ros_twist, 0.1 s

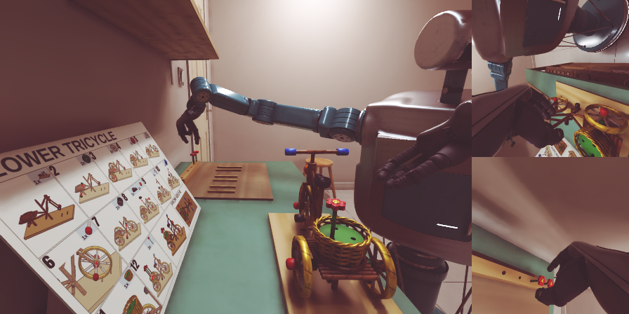R 420 -725 962, -32 -7 -94, 23 -97 -1, 24, tips 15 20 125, 15 74 125, 7 43 74. L 501 -38 990, 53 -53 -66, 83 49 27, 30, tips 15 -25 124, 21 -69 125, 4 -69 125. Base. Camera 923 10 1121, -69 -67 -25, -69 72 -1

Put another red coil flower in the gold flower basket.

right_twist: {linear: {x: -0.093, y: -0.123, z: -0.052}, angular: {x: 0.01, y: 0.02, z: -0.52}}
right_gripper: {position: 0.024}
right_thumb: {thumb_x: 0.000, thumb_y: 0.000, thumb_z: 0.000}
right_index: {index_x: 0.000, index_y: 0.000, index_z: 0.000}
right_middle: {middle_x: 0.000, middle_y: 0.000, middle_z: 0.000}
left_twist: {linear: {x: 0.000, y: 0.000, z: 0.000}, angular: {x: 0.00, y: 0.00, z: 0.00}}
left_gripper: {position: 0.030}
left_thumb: {thumb_x: 0.000, thumb_y: 0.000, thumb_z: 0.000}
left_index: {index_x: 0.000, index_y: 0.000, index_z: 0.000}
left_middle: {middle_x: 0.000, middle_y: 0.000, middle_z: 0.000}
cmd_vel: {linear: {x: 0.000, y: 0.000}, angular: {z: 0.00}}
